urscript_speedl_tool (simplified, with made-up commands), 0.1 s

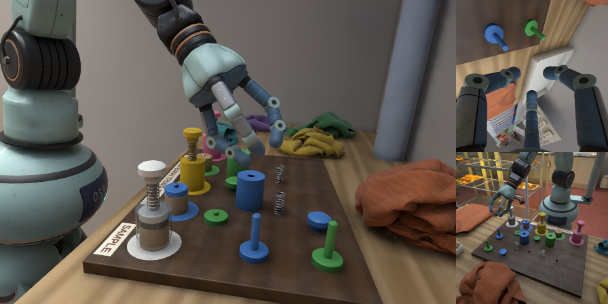R 43 115 381, 55 74 -39, 61 -67 -42, 38, tips 0 -27 146, 24 13 146, -23 13 147. Base. Camera 297, 1 31 95, 100 -4 0

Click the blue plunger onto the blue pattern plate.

speedl(in_tool([0.002, -0.010, 0.015, 0.57, -0.36, -0.44]), a=5)
rq_move(198)
set_thumb([0.000, 0.020, 0.000])
set_index([-0.020, -0.011, 0.000])
set_middle([0.020, -0.011, 0.000])
set_base([0.000, 0.000, 0.00])
